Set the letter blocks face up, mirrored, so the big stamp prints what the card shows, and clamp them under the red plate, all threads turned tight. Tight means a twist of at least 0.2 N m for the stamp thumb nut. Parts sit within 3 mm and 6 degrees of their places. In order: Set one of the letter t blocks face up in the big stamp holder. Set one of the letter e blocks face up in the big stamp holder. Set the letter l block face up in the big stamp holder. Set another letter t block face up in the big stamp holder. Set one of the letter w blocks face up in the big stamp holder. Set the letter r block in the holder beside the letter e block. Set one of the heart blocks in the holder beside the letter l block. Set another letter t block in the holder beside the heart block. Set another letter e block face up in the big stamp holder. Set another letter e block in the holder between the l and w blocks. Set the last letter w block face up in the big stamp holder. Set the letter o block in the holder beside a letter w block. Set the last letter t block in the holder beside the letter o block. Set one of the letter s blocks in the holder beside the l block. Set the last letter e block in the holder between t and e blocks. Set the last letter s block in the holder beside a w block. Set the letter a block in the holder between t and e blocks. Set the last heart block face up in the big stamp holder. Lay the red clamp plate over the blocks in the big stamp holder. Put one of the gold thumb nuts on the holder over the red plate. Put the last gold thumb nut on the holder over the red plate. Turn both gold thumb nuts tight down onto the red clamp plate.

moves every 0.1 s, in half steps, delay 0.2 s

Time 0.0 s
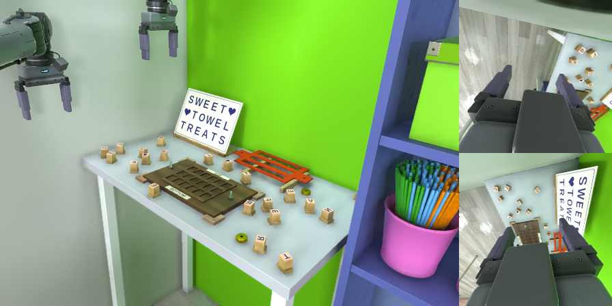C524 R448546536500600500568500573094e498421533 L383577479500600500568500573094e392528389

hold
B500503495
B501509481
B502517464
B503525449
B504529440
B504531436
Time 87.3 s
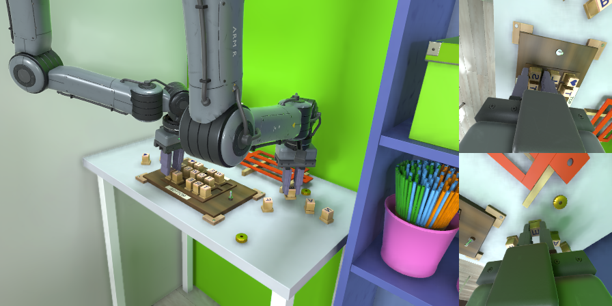C524 R546617457500600500600500510019e497548381 L464614476487598512568500574030e385545473

R441478524497478500500 L480496570496528498500
R424494532499474499500 L475500588496534498500
R415500535500470500500 L475500594496538496500
R412500537501468501500 L473500595496540496500
R411500539501468501500 L472500597494540497500
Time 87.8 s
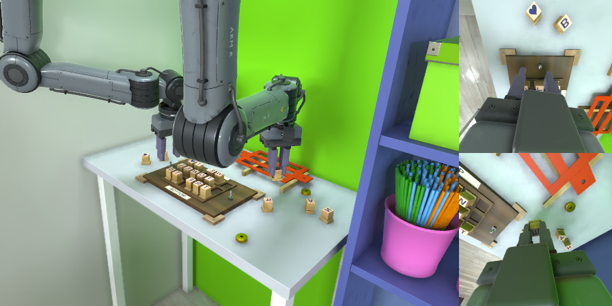C524 R536605461500600499597500522019e495548381 L461609489491599511579500561040e379545468

R412500537500468500500 L475500597494538497500
R412500537500468500500 L475500597496538498500
R412500537501468501500 L473500598494538500500
R411500539501468501500 L473500598494540500500
R419500533499472501500 L475500594494538500500
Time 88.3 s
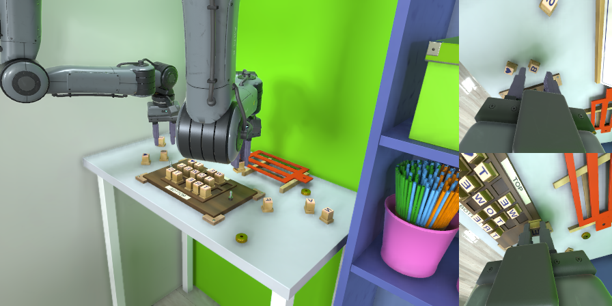C524 R509605472501600500585499553019e495548383 L453609517498600507597500524040e387547453

R429500530499476501500 L475500588494536500500
R451510521501482501500 L480502570494528500500
R474524510501490501500 L488506546496518501500
R490536501500496500500 L493516522499510501500
R499538501 L497522508500504500500
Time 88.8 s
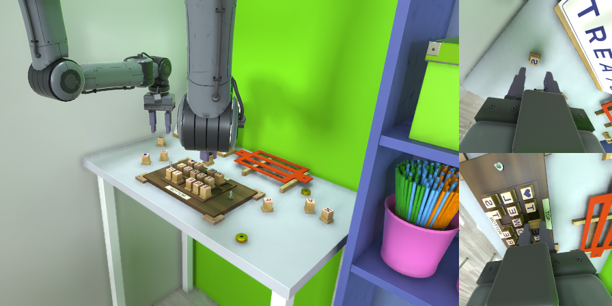C524 R489606481500600500569500572019e494547391 L446609542500600501600500491040e402548462

R500526500 L499518501
R501512499 L501508499
R500504500
L500502500
hold
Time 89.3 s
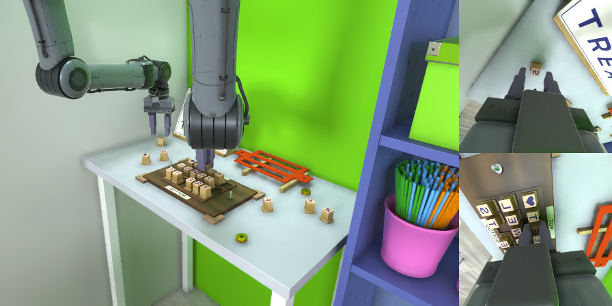C524 R488614481500600500568500573019e496547392 L445613545500600500599500486040e404548465

hold
R501502499 L500504500
R501504499 L500512500
R501508499 L500520500
R500510500 L501524499
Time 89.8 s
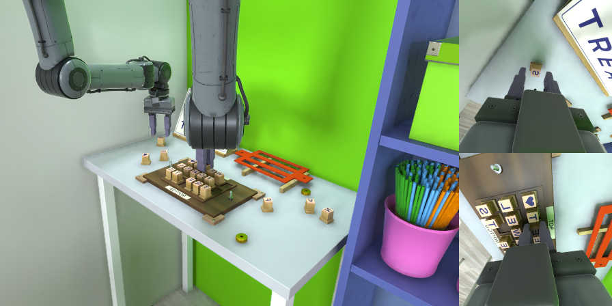C524 R488614481500600500568500573019e496547392 L445614545500600500599500486040e404548465

R500508500 L500520500
R500506500 L500514500
hold
hold
hold
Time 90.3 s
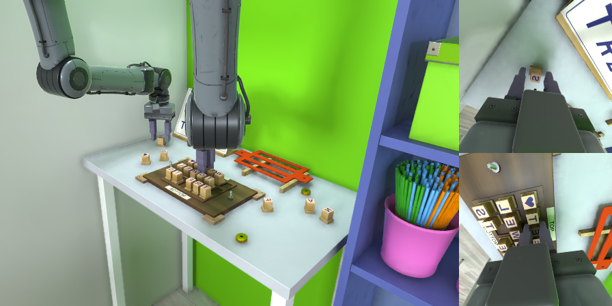C524 R488616481500600500568500573019e496547393 L445619545500600500599500486040e404548466

R500502500500500500511 L500500500500500500460
hold
hold
hold
hold
hold
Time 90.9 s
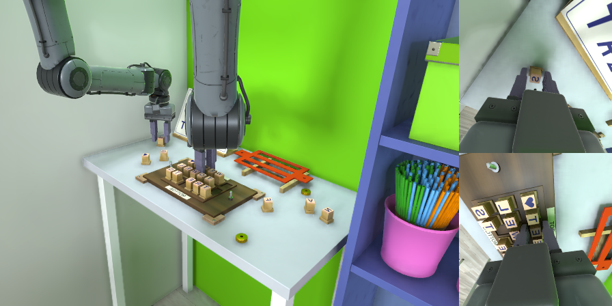C524 R488616481500600500568500573030e496547393 L445620545500600500599500486027e404548466

hold
hold
R500490500 L500488500
R500472500 L500468500
R503466497500504500500 L503450497499504501500
R513470493500512500500 L507438490499508501500
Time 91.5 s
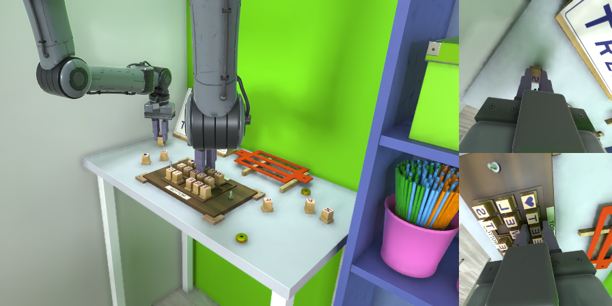C524 R488616481500600500568500573030e496547393 L445618545500600500599500486019e404548465

R529480487500528500510 L519446474500520500500
R546492476500546500500 L535470452500538500500
R557500467500558500500 L548490434500550500500
R564502466500564500500 L555498424500558500500
R565500467500566500500 L560500423499562499500
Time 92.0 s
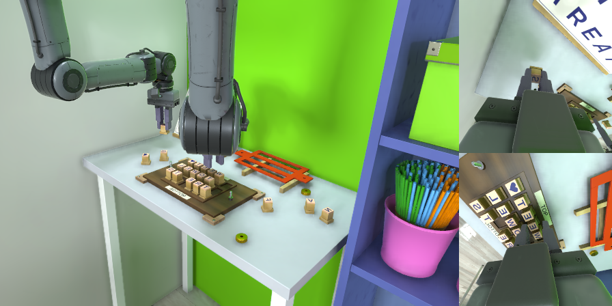C524 R496609477500600500585500553030e495548388 L451605537500600500594500465019e403548461

R565500467500568500500 L560500423497564500500
R567500466499568499500 L558500422499564501500
R567500466499566499500 L558500422500564500500
R565500467500566500500 L558500422499564499500
R565500467500566500500 L561500422499564499500
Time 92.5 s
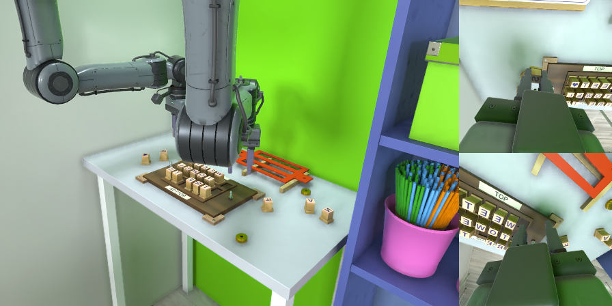C524 R514609468500600500600500491040e495548380 L467605516499600500558501418019e400548456

R564500466500566500500 L561500422500562500500
R567500466500566500500 L560500423500562500500
R565500467500566500500 L558500422499564499500
R565500467499566499500 L560500420499564499500
R564500466499566499500 L560500420500562500500
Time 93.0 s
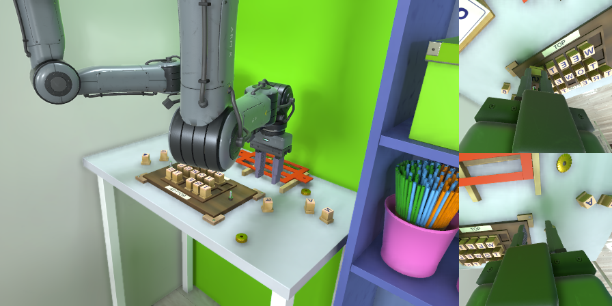C524 R532609459500600500575501433040e494548377 L483605494500600501500501400019e402548456

R567500466500566500500 L560500420499562501500
R564500469500566500500 L555500427497560500500
R562500470499564499500 L551500434499554499500
R552502474499552499500 L536508451500538500500
R536506480500536500500 L521520473500522500500
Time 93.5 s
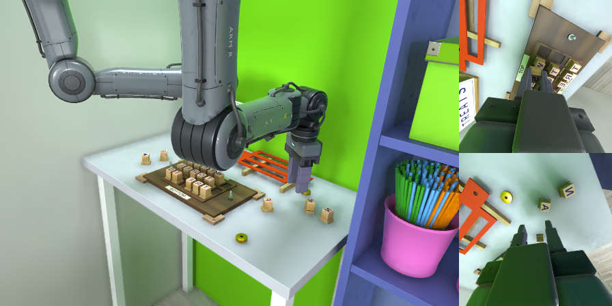C524 R549609449500600500520500402040e495548378 L499605473500600500444500417019e412547458

R520514490500522500500 L506532489500510500500
R507522496 L500538497
R501520499 L500532500
R500512500500500500500 L500516500499500499500
L500504500
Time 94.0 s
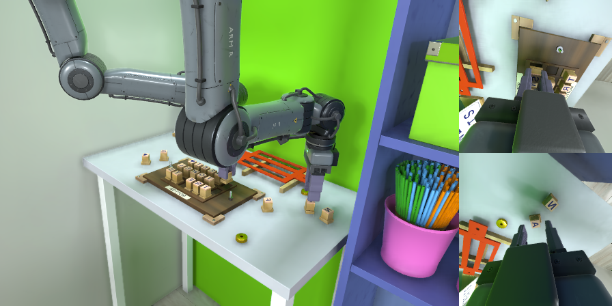C524 R557613446500600500495500400040e496548382 L503612467499600501432500426019e417546462

hold
hold
R500506500 L500502500
R499514499 L500506500
R499522499 L500508500
R500526500 L500510500
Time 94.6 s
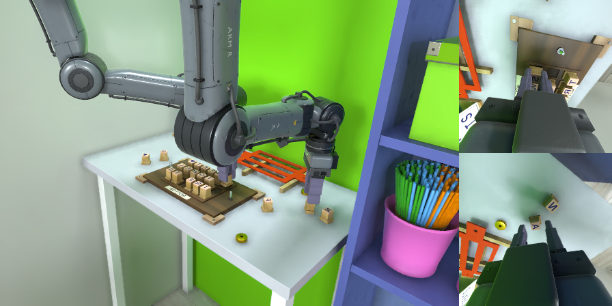C524 R557615446500600500495500400040e496548382 L503614467500600500432500426019e417546463

R500520503 L500510500
R499512501 L500508500
R500506500
hold
hold
